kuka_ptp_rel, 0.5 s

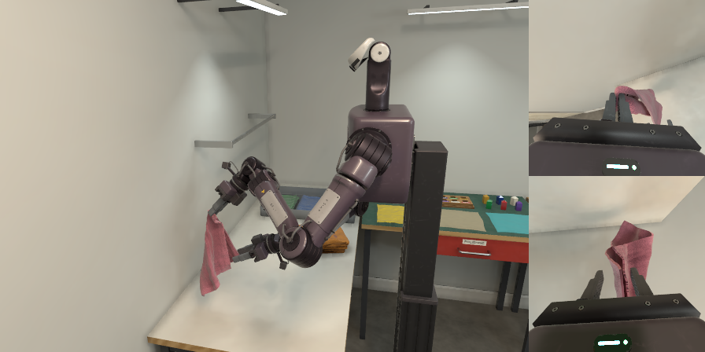R joints 7 -7 -63 76 60 -24 6, 510 88 1018, 91 2 -41, -2 100 0, 49. L joints 33 26 -47 112 8 -97 12, 578 129 1198, 66 24 -71, -23 -84 -50, 4. Torso joints 940. Base. Camera 76 1249 1713, 26 -92 -31, -97 -26 -4

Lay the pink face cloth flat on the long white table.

R: PTP_REL {A1 1.90, A2 0.36, A3 -1.60, A4 -1.34, A5 0.60, A6 -1.47, A7 1.80}
R: GRIP(38.1)
L: GRIP(0.0)
